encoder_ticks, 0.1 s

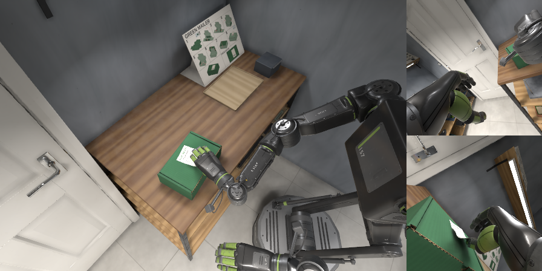R joints 63 -11 -83 48 -23 -102 82, 639 -40 983, 44 -66 -61, 64 -24 73, 21, tips 15 26 125, 21 62 125, 4 62 125, -13 63 121, -28 65 109. L joints 27 76 -38 131 23 -51 61, 478 286 1015, 41 -3 -91, -91 10 -41, 70, tips 15 -5 124, 21 -89 126, 4 -89 125, -12 -90 121, -27 -89 109. Torso joints 467. Base. Camera 553 398 1770, 8 -57 -82, -99 -14 0
2762,1920,1100,2591,1782,891,2978,21,15,26,125,21,62,125,4,62,125,-13,63,121,-28,65,109,2360,2909,1615,3542,2311,1466,2747,70,15,-5,124,21,-89,126,4,-89,125,-12,-90,121,-27,-89,109,467,0,0,2048

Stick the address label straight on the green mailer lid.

2768,1894,1118,2545,1794,896,2983,21,14,26,124,21,62,125,4,62,125,-13,63,122,-28,66,109,2360,2909,1615,3542,2311,1466,2747,70,15,-5,124,21,-89,126,4,-89,125,-12,-90,121,-27,-89,109,467,0,0,2048
